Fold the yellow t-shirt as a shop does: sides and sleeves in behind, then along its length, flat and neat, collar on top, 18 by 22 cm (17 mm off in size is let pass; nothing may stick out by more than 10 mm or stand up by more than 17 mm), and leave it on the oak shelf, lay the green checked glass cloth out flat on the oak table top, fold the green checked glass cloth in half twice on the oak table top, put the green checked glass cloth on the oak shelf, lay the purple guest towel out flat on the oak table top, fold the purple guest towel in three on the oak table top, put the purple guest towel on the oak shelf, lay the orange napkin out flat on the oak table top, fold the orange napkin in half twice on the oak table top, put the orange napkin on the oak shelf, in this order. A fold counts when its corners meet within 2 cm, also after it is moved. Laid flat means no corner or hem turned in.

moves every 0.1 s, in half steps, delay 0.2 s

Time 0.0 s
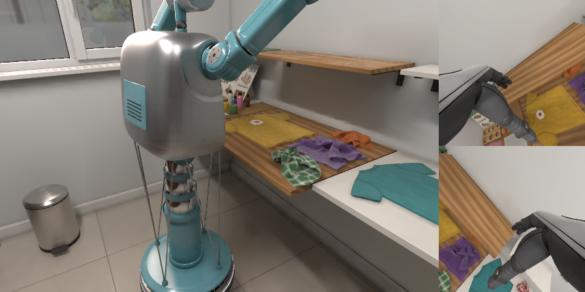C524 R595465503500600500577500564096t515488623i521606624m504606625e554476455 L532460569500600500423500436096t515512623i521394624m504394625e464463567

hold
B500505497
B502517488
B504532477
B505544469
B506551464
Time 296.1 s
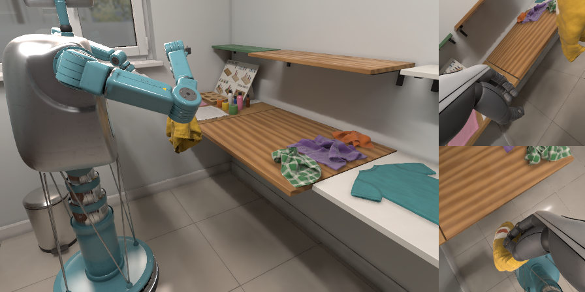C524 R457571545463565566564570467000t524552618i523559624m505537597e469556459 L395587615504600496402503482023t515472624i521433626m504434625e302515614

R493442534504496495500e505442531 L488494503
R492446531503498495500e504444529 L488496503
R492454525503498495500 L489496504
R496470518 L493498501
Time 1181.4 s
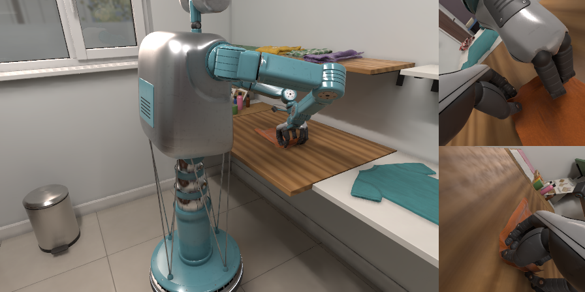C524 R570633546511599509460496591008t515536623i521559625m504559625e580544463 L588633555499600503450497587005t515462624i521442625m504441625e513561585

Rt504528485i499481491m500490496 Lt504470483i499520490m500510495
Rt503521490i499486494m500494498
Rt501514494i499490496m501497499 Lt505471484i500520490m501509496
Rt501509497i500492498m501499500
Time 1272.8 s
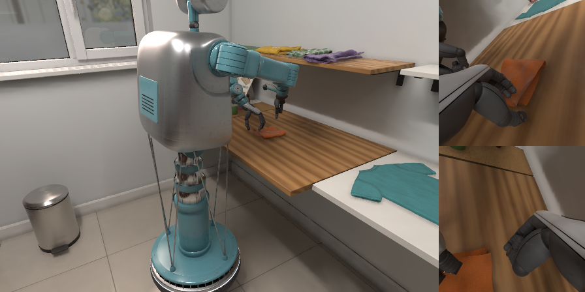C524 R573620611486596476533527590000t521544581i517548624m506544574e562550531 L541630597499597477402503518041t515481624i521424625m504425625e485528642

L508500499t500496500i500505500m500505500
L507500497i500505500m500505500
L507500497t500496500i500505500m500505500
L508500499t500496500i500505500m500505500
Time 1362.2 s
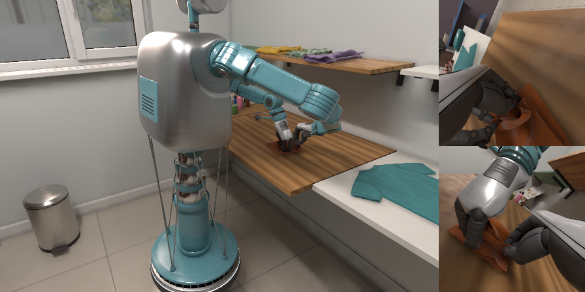C524 R583627537481593530474465590005t516538623i521558625m504559625e569556450 L568632532516595525467481592000t513453622i521452625m505450625e503567591

R502498497t500499500
R502498497i500499500
hold
R498498499
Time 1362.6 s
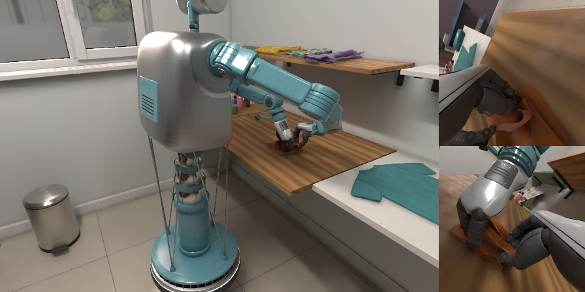C524 R583627536481593530474465590021t515528624i521565625m504565625e569556449 L568632532516595525467481592000t513453622i521452625m505450625e503567591

hold
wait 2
R503500500
R503498500
R501494498
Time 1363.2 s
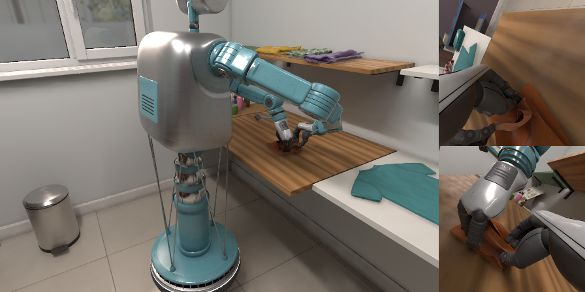C524 R583626536481593530474465590020t515529624i521564625m504565625e569555449 L568632532516595525467481592000t513453622i521452625m505450625e503567591

R501490498
R502488497
R502488497
R504486498497502500500
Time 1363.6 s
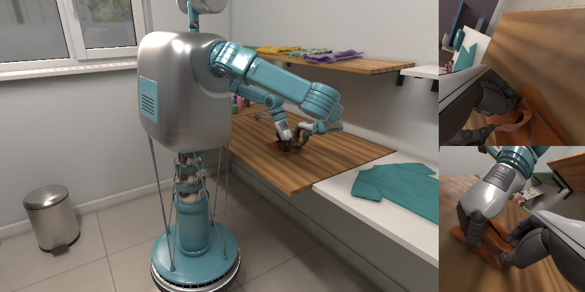C524 R583625536481593530474465590020t515529624i521564625m504565625e569555448 L568632532516595525467481592000t513453622i521452625m505450625e503567591

R506486499496502499500
R506488499494504498500
R506488502491506499500
R508488503490506498500
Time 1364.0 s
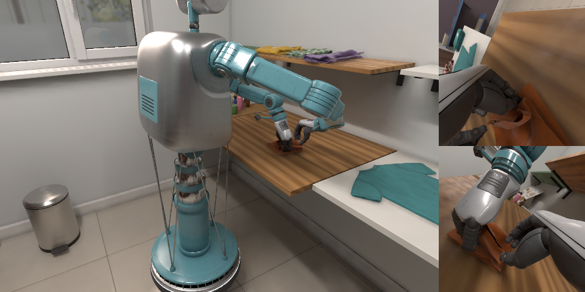C524 R584622535481594529475467591020t515529624i521564625m504565625e569553447 L568632532516595525467481592000t513453622i521452625m505450625e503567591

R508488503490506498500
R509488504490506498500
R508490503490506498500
R507490505490506498500
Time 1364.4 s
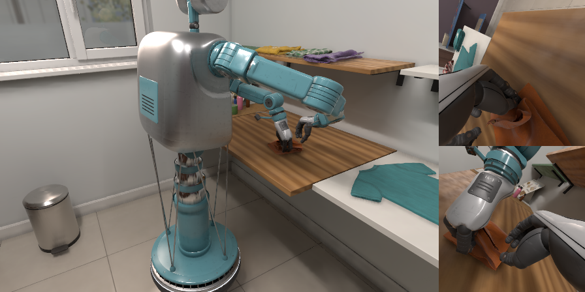C524 R586620536484596523479474594020t515529624i521564625m504565625e570549447 L568632532516595525467481592000t513453622i521452625m505450625e503567591

R506492502491506499500
R504494501
R502498501498500499500
R502498501498500499500
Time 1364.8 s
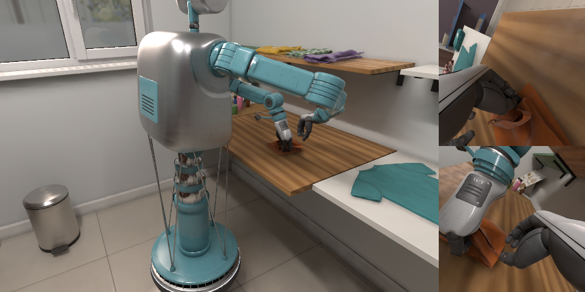C524 R587618536486598516483481597020t515529624i521564625m504565625e571547448 L568632532516595525467481592000t513453622i521452625m505450625e503567591

hold
hold
hold
L500502500
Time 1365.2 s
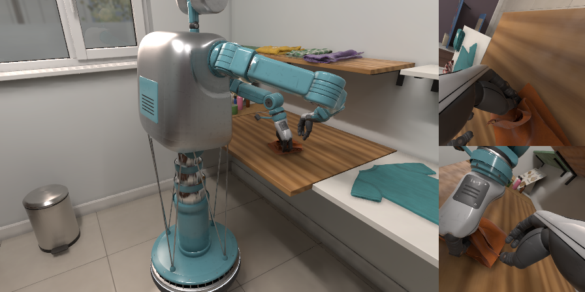C524 R588617536487598515483483597020t515529624i521564625m504565625e571546448 L568632532516595525467481592000t513453622i521452625m505450625e503567591

hold
L501496498
L501492496
L503488492
L503484492
L503480492
L502478494
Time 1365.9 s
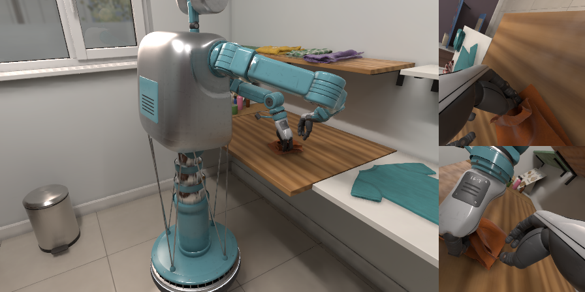C524 R588617536487598515483483597020t515529624i521564625m504565625e571546448 L568631531516595525467481592000t513453622i521452625m505450625e504567590

L500478493
L499476492
L496476492
L495476494t506473486i497519490m500510495
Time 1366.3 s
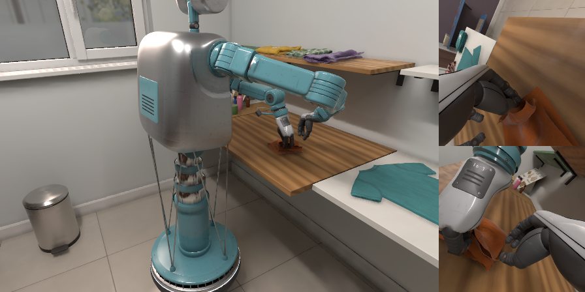C524 R588617536487598515483483597020t515529624i521564625m504565625e571546448 L568626530516595525467481592000t513453622i521452625m505450625e505565590

L492478501498500499500
L484482509496498499500t505478490i498516492m501508496
L476488517491496499500t503492496i499506497m502502498
L471490521490496498500t502498499i500503499m502501500
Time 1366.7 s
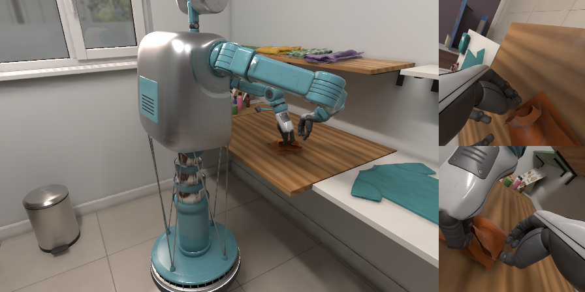C524 R588617536487598515483483597020t515529624i521564625m504565625e571546448 L567621528517595525467482592000t513452622i522452625m502451624e505563592

L467492526490496498500t502499498i501503499m500501499
L466492528490494498500t501502500i500501500m499500500
L466492528490494498500t500503500i500501500
L466494528488494499500i499500500
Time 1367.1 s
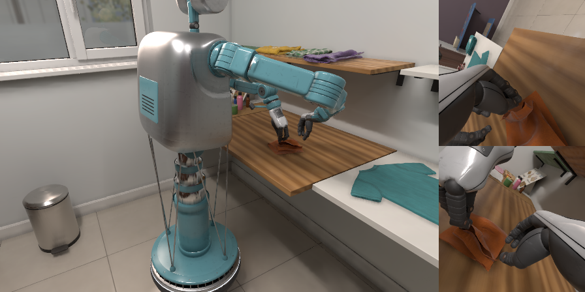C524 R588617536487598515483483597020t515529624i521564625m504565625e571546448 L561619533517597519464488592000t513453622i523450625m504450625e501566602

L466496528488494499500i500501500m500499501
L467496530490494498500i501500500e464510548
L468500532489492495500t500501500i501499500
L470504533486490495500
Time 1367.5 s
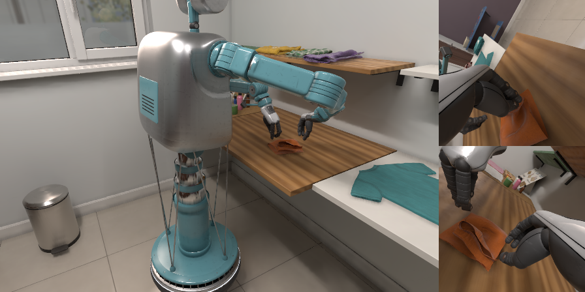C524 R588617536487598515483482597020t515529624i521564625m504565625e571546448 L554617538518598512459497591000t513455622i523450626m503450625e494570613

L472508534486490495500
L472510534487490494500
L473510535489488492500
L474508533489488492500i499501500m500501499
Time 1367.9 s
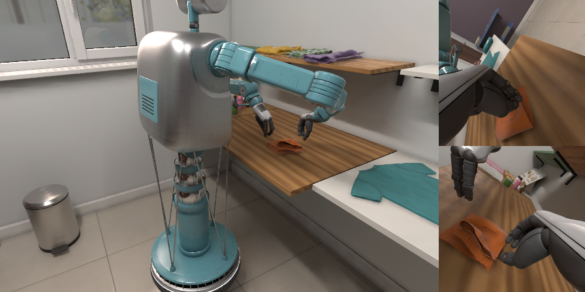C524 R588617536487598515483483597020t515529624i521564625m504565625e571546448 L547618545522598504453507588000t513455622i524450625m503449626e484574623

L477508530489488495500
L479508527491490496500
L485506519495494497500m501500500
L492504511497498498500
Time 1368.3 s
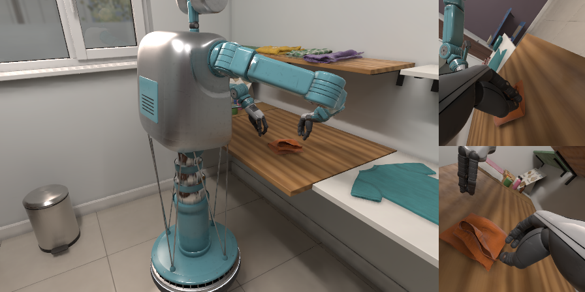C524 R588617536487598515483483597020t515529624i521564625m504565625e571546448 L542620552527596497446517583000t513455622i523449626m503450625e472578629

hold
hold
hold
R498500503t500505500i500495500m500495500 L507500497502502501500
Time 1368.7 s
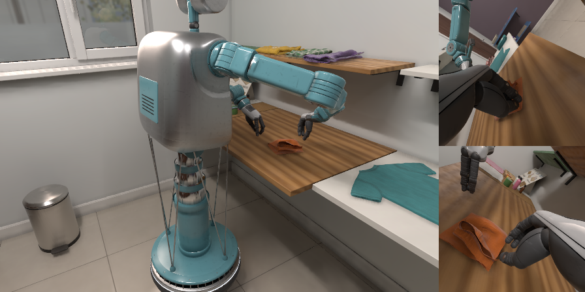C524 R588617536487598515483483597020t515529624i521564625m504565625e571546448 L540620555529596495444521581000t513455622i523450626m503449625e467579631

R495502507497500500500 L515500493502506501500
R493504510t500505500i500495500m500495500 L525498486503510502500
R490504515496498499500t500505500i500495500m500495500 L535500481507516505500
R486506517494498498500t500505500i500495500m500495500 L542500478509520504500
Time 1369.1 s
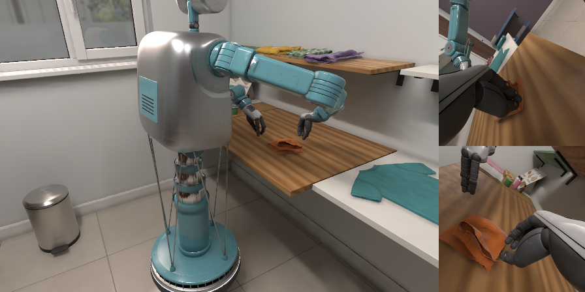C524 R587617537487598515483483597013t515532625i521561625m504561625e572546448 L541620554528596495446520582000t513455622i523450626m503449626e469578631

R486506517493498500500t500505500i500495500m500495500 L545500478509520504500
R486504520494498501500t500505500i500494500m500495500 L543500476508520506500
R486506520494498501500t500505500i500495500m500495500 L544498475508520506500
R485506519494498501500t500505498i500496498m500498499e511496522 L544498475509520504500
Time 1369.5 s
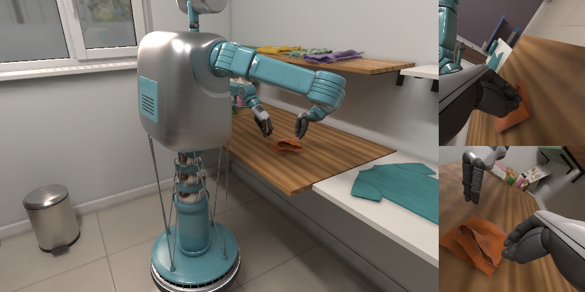C524 R585618540487599511482487597002t515538625i521555626m504555625e573547451 L550621549525597497457513589000t513455622i523450626m503449626e482572627

R486506517496498499500t502517493i499488495m500494497 L543500476509520504500
R490508515496498499500t502522491i498485494m500493497 L535502481507518505500
R492510511496498499500t502512496i499491497m500496499 L526508487503512502500
R495514507t501503500i500496499m500500501 L515514493502506501500
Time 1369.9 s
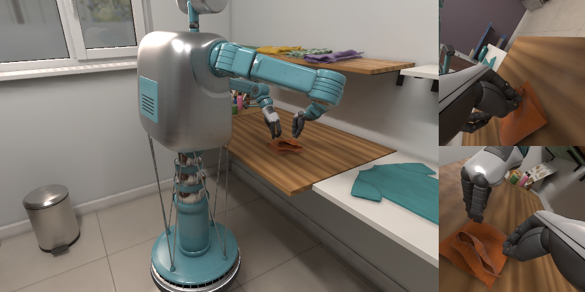C524 R582620544487599506480491598000t515543624i521551625m504551624e575546456 L559620544521598500470506595000t513455622i523450626m503449626e494566618

R498516503t502501499i502497499 L504520498
R500518500t501501499i501498499 L500522500e501504496
R500518500i500498499 L500522500
R501516498t501503499i500497499 L500520500
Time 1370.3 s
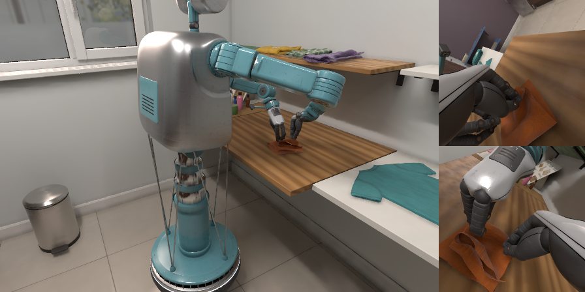C524 R581623545487599504479493598000t514543624i521552626m504550625e576547458 L562623543519598501476504597000t513455622i523450626m503449626e497566612

R501514498 L498520499
R498510499 L500518500
R498508499 L502514501t502487495i498511495m500505497
R501506498 L500512500t504474487i497520490m501510494
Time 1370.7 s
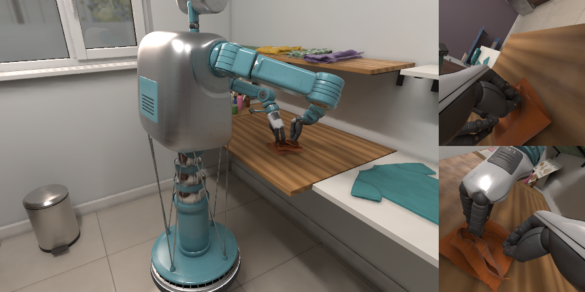C524 R581626545487599504479493598000t515542624i522551626m504550625e576549459 L562628542519598501476504597000t513455622i523450626m503449626e497567611

R501506498 L500514500t505468482i496523487m501513493
R501506498 L500514500t506470483
R501506498 L500512500
L500508500i498520489
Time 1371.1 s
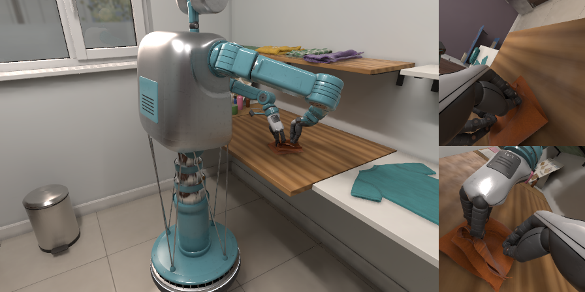C524 R581628545487599504479493598000t515542624i522551626m504550625e575550459 L562631543519598501476504597000t512451621i520454624m504449625e496569610

R500502500 L500506500
R500502500t500503499 Lt507471484i498520488m495516490
hold
hold
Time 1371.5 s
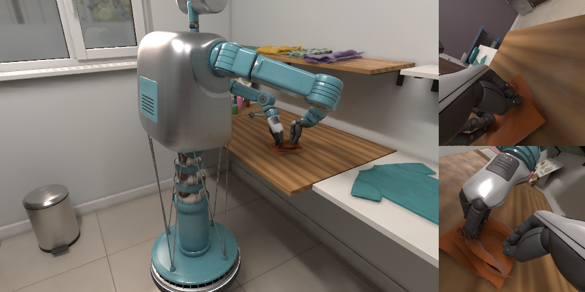C524 R581628545487599504479493598000t515542624i522551626m504550625e575551459 L562632542519598501476504597000t513451621i521455624m510447627e496570609

hold
Lm497517490
hold
hold
Lt508472483
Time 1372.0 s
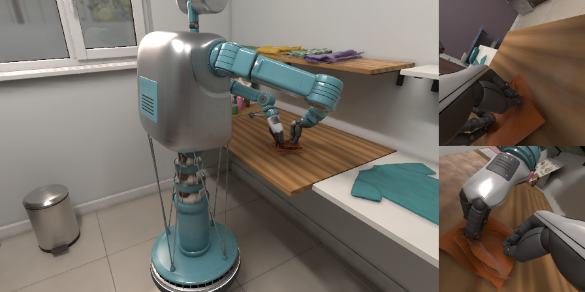C524 R581629545487599504479493598000t514542624i522551626m504550625e575551459 L562632542519598501476504597000t512450621i521455623m507446627e496570609

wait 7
R501500498
R501502496
R501502491
R502502490
R502504490
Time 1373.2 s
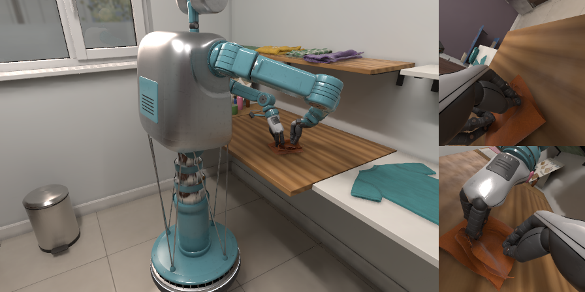C524 R581629544487599504479493598000t514542624i522551626m504550625e575551459 L562632542519598501476504597000t512450621i521456623m506446627e496570609

R502504487
R502504487
R502502487
R504502488
